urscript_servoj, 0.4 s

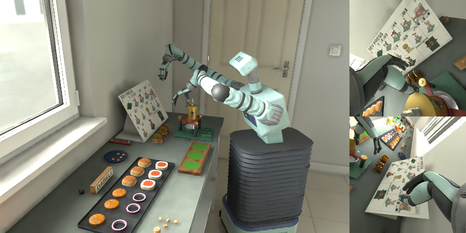R joints 111 80 -52 68 145 -109 12, 614 -341 1088, 0 0 -100, 70 71 0, 13, tips 13 27 104, 18 53 105, 3 53 105. L joints 131 33 -78 92 107 -94 102, 538 -106 981, 0 0 -100, -95 31 0, 60, tips 9 -9 106, 18 -82 105, 4 -82 105. Torso joints 105. Base. Camera 871 1494 1531, -17 -92 -36, -98 17 1
servoj([1.9315, 1.3983, -0.9131, 1.1869, 2.5296, -1.9057, 0.2052]) # right
rq_move(213) # right
set_thumb([0.013, 0.027, 0.104]) # right
set_index([0.018, 0.053, 0.105]) # right
set_middle([0.003, 0.053, 0.105]) # right
servoj([2.2866, 0.5710, -1.3542, 1.6065, 1.8620, -1.6386, 1.7785]) # left
rq_move(64) # left
set_thumb([0.009, -0.009, 0.106]) # left
set_index([0.018, -0.082, 0.105]) # left
set_middle([0.004, -0.082, 0.105]) # left
set_torso([0.105])
set_base([0.000, 0.000, 0.0000])

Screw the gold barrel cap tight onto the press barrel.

servoj([1.9348, 1.3927, -0.9151, 1.1854, 2.5266, -1.9062, 0.2089]) # right
set_thumb([0.013, 0.026, 0.104]) # right
set_middle([0.003, 0.052, 0.105]) # right
servoj([2.3632, 0.6317, -1.4119, 1.7845, 1.9249, -1.6900, 2.0300]) # left
rq_move(13) # left
set_thumb([0.017, 0.008, 0.104]) # left
